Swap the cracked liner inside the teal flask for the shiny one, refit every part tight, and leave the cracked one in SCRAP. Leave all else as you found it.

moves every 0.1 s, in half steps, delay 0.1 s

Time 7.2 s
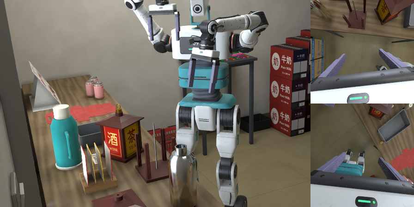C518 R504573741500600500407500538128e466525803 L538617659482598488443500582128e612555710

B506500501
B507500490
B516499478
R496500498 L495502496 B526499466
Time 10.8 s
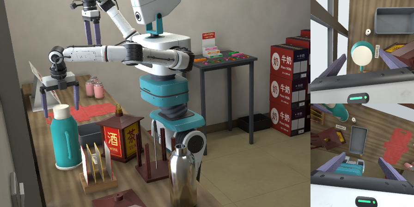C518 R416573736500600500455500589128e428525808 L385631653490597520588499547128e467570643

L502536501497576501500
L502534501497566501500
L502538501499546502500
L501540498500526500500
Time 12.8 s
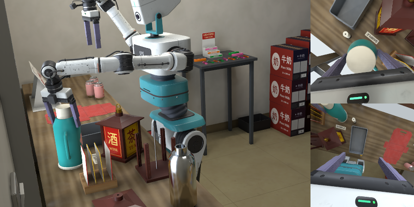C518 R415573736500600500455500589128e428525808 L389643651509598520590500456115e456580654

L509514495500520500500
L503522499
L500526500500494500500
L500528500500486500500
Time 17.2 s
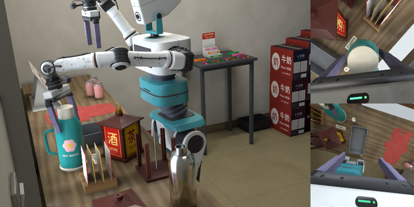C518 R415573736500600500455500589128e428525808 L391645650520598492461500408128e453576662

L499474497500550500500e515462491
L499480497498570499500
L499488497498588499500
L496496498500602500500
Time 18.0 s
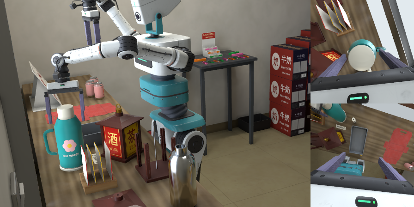C518 R415573736500600500455500589128e427525808 L391640649500597478400499498128e464563650

L497500501500610500500
L497500501500608500500e535508456
L497502501501608498500
L498502504498610499500
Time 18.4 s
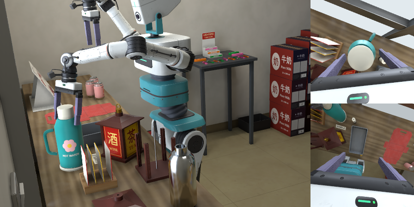C518 R416573736500600500455500589128e428525808 L390639649483597485431499572128e473563640

L498502504498610499500e523524471
L500502504500610500500
L500500504500610500500
L501502503498608499500e495528496
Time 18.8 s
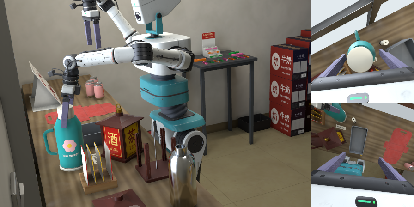C518 R416573736500600500455500589128e428525808 L390640650478597502506500600128e478568633

L501500503498610499500
L501500503500610500500
L502502501499610502500e464522524
L504502502497610501500
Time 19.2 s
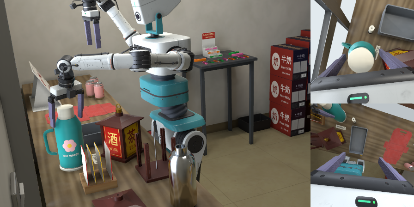C518 R415573736500600500455500589128e428525808 L390640651486598517577500564128e474575634

L504502502497610501500
L504506502500608500500
L503512499499596502500
L501516498497582501500
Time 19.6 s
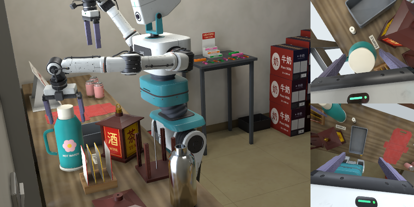C518 R415573736500600500455500589128e428525808 L391640651503597522599500487128e463579644

L501516498497560501500
L500514500500540500460
L499506497500520500460
L500502500499506502460
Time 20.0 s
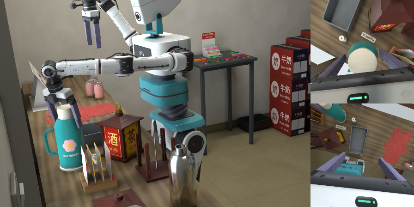C518 R415573736500600500455500589128e428525808 L391644651512597519582500443128e456582654

L501500498
hold
L497500501500500500460
L497500501500498500490
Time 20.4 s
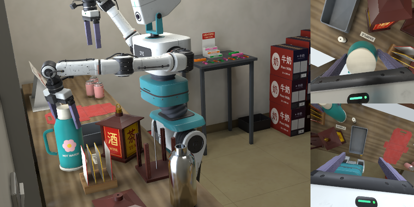C518 R416573736500600500455500589128e428525808 L391644650512598518581501441116e457582653

L497502501500486500490e505492493
L497504501500468500490
L498506499500450500500
L496508498500434500500
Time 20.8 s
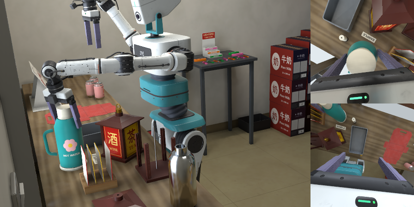C518 R416573736500600500455500589128e428525808 L391644651511598519587500450116e458581651

L496506498500418500500
L496506498500406500500e549490444
L496506498503400499500
L497506497503398499500e545482460
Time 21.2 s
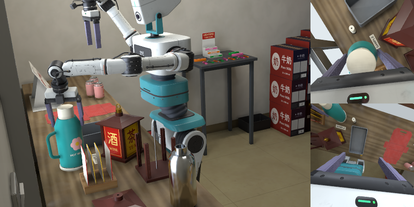C518 R416573736500600500455500589128e428525808 L390644651498598521600501506116e467580640

L499506497503398499500
L500506496501398498500
L502506496501400498500
L503506497503400499500e513474495
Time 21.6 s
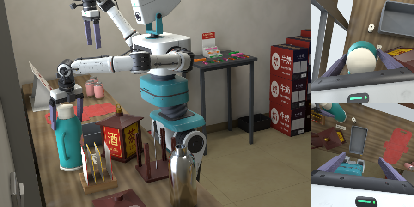C518 R416573736500600500455500589128e428525808 L389644651483597514568501574116e476575633

L503506497503400497500
L504506500503398497500
L504506502503398497500e485474522
L506506502505400498500
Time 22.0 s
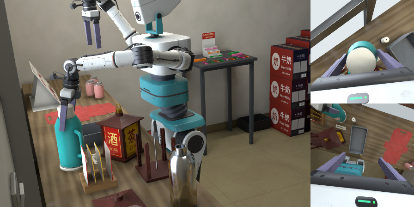C518 R415573736500600500455500589128e427525808 L389643649476597498499502600116e478570633

L506506502505400498500e474480532
L506508502505398498500
L506508502504398500500
L506506502504400502500e467494538
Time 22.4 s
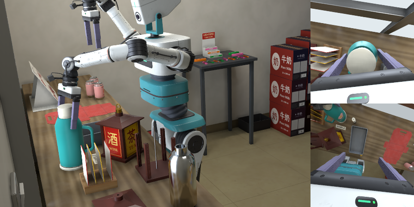C518 R416573736500600500455500589128e428525808 L389643649484597483431501572116e472565640

L505506504504400502500
L503508503504398502500
L503508503501398503500e464514539
L502506505501400503500e469516539
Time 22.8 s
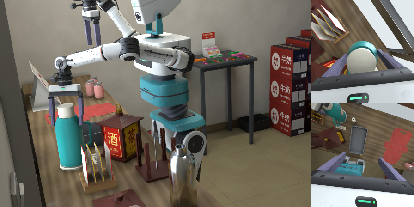C518 R416573736500600500455500589128e428525808 L391643649500597478400501505116e464565649

L502506505501400503500
L500508504501400503500
L498506506499412502500
L498506506499426502500
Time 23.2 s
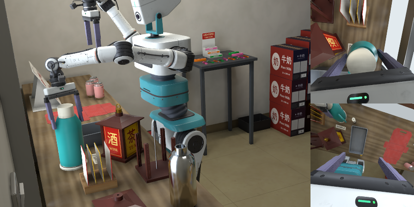C518 R416573736500600500455500589128e428525808 L392643649515598484424501435116e456571658

L497508503499444502500
L497506501499460502500
L497500501497478501500
L497490501
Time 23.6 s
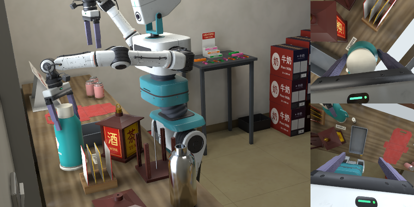C518 R416573736500600500455500589128e428525808 L392643650520598492458501409116e453576662

L498476499497508501500
L498464499499520502500e506470500
L499464497499524502500
L498470499500522500500
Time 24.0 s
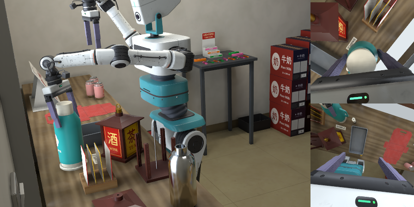C518 R415573736500600500455500589128e428525808 L392639650520598490455500411116e453573663

L500480500500512500500
L499492502
L500498500500500500500
hold
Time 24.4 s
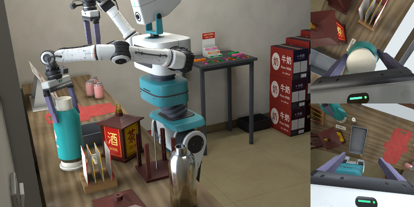C518 R415573736500600500455500589128e428525808 L391635650518598488446499416116e454570663

L500496500500504500500
L500476500500522500500
L500450500500546500500
L498424499500566500500
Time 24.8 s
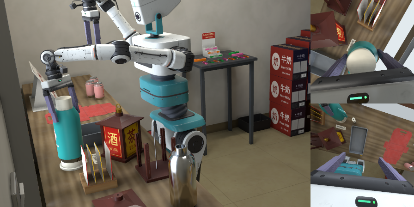C518 R415573736500600500455500589128e428525808 L391633649517598487440500420116e455569662

L499412497500580500500e531440489
L498406499502586501500e536438487
L498406499502588501500e536446487
L498406499500588500500e534454490
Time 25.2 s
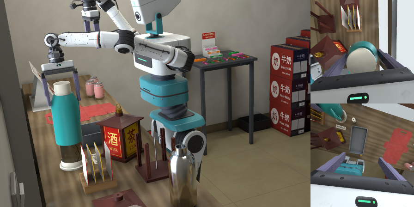C518 R415573736500600500455500589128e427525808 L391615649507598480406500465116e461557660

L498406499500588500500e532460491
L497406501500588500500e528466494
L497408501500588500500e524472499
L500408500500588500500e518478503
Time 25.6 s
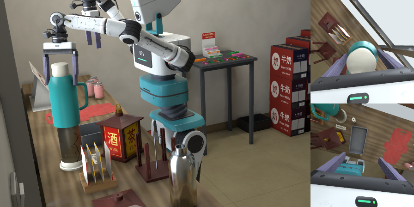C518 R415573736500600500455500589128e427525808 L390595649493598480405499531116e468548658

L510412497500584500500e519480501
L540434486497564501500e547474470
L571458475497542501500e576476436
L586490468500520500500e591488421
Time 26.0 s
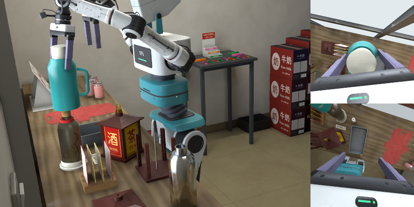C518 R415574736500600500455500589128e428525808 L394577648483598487438500579116e474542656

L589522467503506499500e593502421
L583552471
L573570476
L557586482
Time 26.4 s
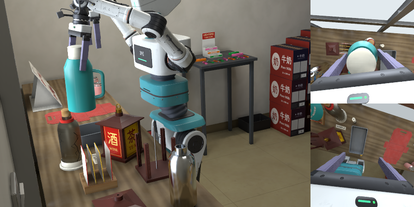C518 R415573736500600500455500589128e428525808 L412581641480597489446499584116e495543638

L540598486e547540454
L523606492e529536466
L509608499e515536474
L502610501e505538478
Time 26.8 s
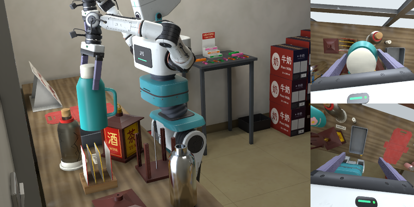C518 R416573736500600500455500589128e428525808 L421602638481597489446499584116e506551628

L500608500e499536482
L500608500e496536483
L502606501e493536486
L502598501
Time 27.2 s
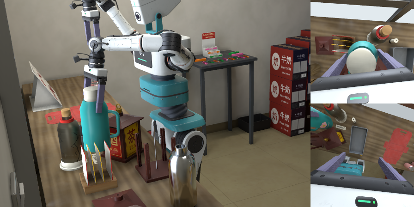C518 R415573736500600500455500589128e428525808 L421626638481598489446499584116e506559623

L500584500
L499564502
L502546501
L502524501
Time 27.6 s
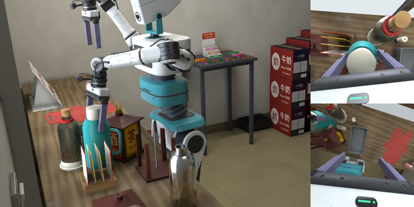C518 R415573736500600500455500589128e428525808 L421645638481598489446499584116e504566621

L500506500498500499500
hold
hold
L503506499500502500512
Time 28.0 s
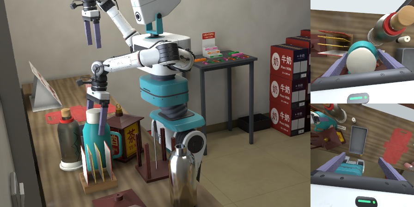C518 R415573736500600500455500589128e428525808 L421647638481597488446500584116e503567621

hold
hold
hold
L500496500
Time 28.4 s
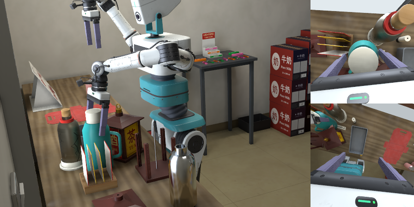C518 R416573736500600500455500589128e428525808 L422648638481597488446500584128e504568621

L499474502500502500500
L497448503500504500500e504478506
L485426505500508500500e495468513
L469416511500512500500e482466518
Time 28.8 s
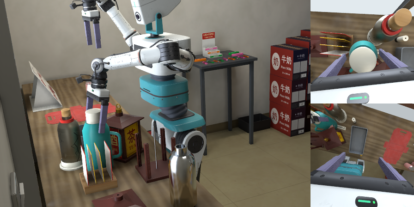C518 R415573736500600500455500589128e428525808 L421643638481597489448500585128e504565621

L447422519500514500500e459470526
L431434526500514500460e439474533
L421448530500514500460e428480539
L416458530500514500460e423486544
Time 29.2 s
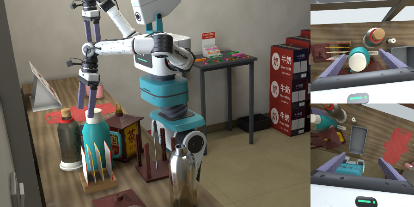C518 R416573736500600500455500589128e428525808 L411626642480598491456500590128e496559627

L419466529500514500500e429492547
L429474525499512502500
L449498518499510502471
L470520509499508502500
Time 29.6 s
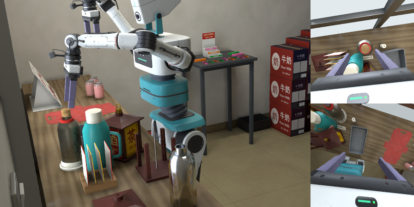C518 R415573736500600500455500589128e428525808 L394619648480598493466500594088e481557637

L486520503499506502500
hold
hold
hold
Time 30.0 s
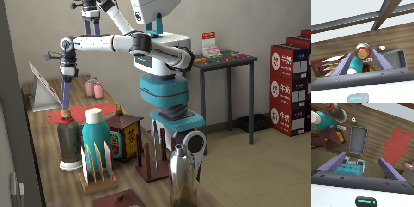C518 R415573736500600500455500589128e428525808 L390622650479598494470500595080e477559638

hold
hold
L500518500500498500491
L500538500
L501550498
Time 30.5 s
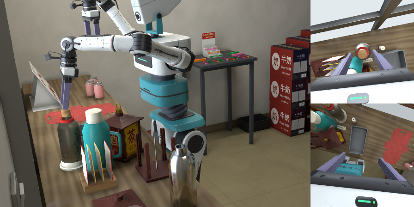C518 R415573736500600500455500589128e428525808 L390623650479598493469500595080e477559638

L499552497
L500550500e498516495
L500544500e497512497
L500526500
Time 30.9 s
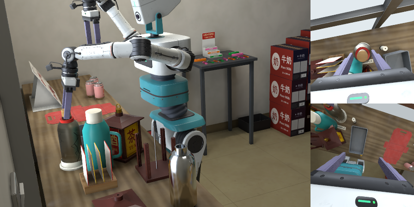C518 R415573736500600500455500589128e428525808 L390634650479598493469500595071e477564636

hold
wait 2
L500500500500500500460
L500500500500500500460
L500500500500500500460
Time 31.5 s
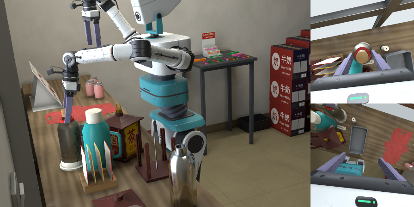C518 R415573736500600500455500589128e428525808 L390637650479598493469500595071e477565636

hold
L500500500500500500460
L500500500500500500490
L500496500500500500490
L500474500500500500490
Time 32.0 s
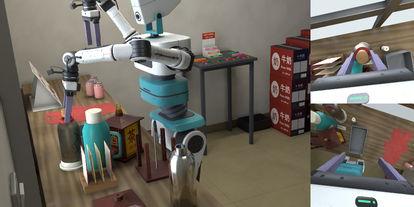C518 R415573736500600500455500589128e428525808 L390637650479598493469500595058e477565636

L500446500
L500422500
L503412497e505464515
L522426483500494500500e521464502
